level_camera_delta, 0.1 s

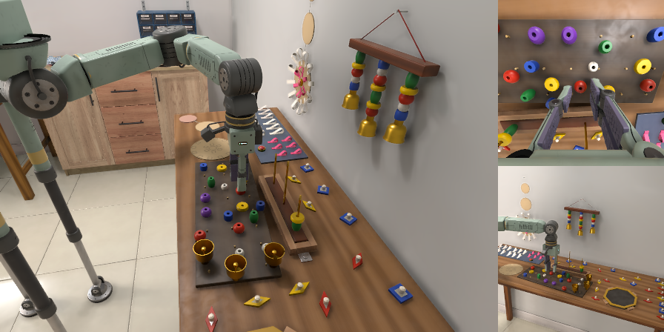R -14 416 582, 0 100 0, -15 0 99, 32. Base. Camera 468, 1 54 84, 100 -1 0

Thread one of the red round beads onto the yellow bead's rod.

R500517499501500500500 B500500500
